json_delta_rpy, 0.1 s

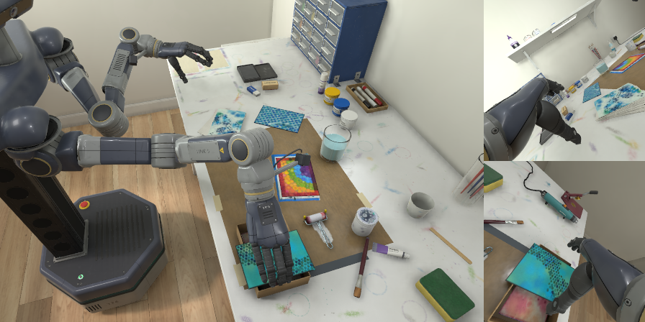R 550 -580 92, 1 -3 -100, 0 -100 3, 96, tips 15 -24 116, 21 118 117, 4 118 118, -13 119 114, -28 115 94. L 517 101 133, 58 -27 -77, -70 33 -64, 96, tips 15 12 123, 21 -106 124, 4 -106 125, -13 -107 122, -28 -104 102. Camera 392 -879 728, 19 66 -73, 96 -28 0

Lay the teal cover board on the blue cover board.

{"right": {"position": {"x": -0.6, "y": -0.1, "z": -8.8}, "rotation": {"roll": 0.1, "pitch": 0.3, "yaw": 0.0}}}
